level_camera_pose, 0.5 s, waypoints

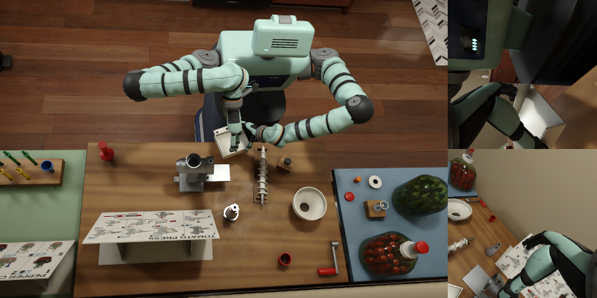R 150 1020 478, 0 100 0, 11 0 -99, 81, tips 13 -10 103, 18 89 104, 3 90 105. L 226 1291 593, -46 87 -20, 40 0 -92, 81, tips 13 15 101, 18 -94 101, 4 -93 104. Base. Camera 2173, 11 92 38, 99 -12 0
R538755370500600500511500401081t500500500i500500500m500500500 L557823398454587480540500408081t500500500i500500500m500500500 B500500500

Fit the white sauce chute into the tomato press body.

L555818393464587466569500428081t499482504i500512504m499510501
